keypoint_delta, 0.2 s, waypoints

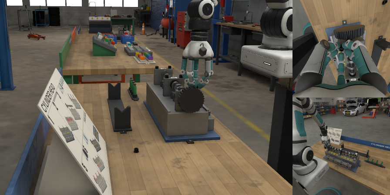R 179 269 1180, -1 100 -8, -58 6 81, 20, tips 0 -18 146, 17 -6 147, 10 14 146, -11 15 146, -17 -6 147. Base. Camera 466, 0 26 96, 100 -1 0

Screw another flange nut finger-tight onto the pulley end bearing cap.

R499500500517501511485499488t500499500i500500500m501500500r501500500l500500500 B500500500
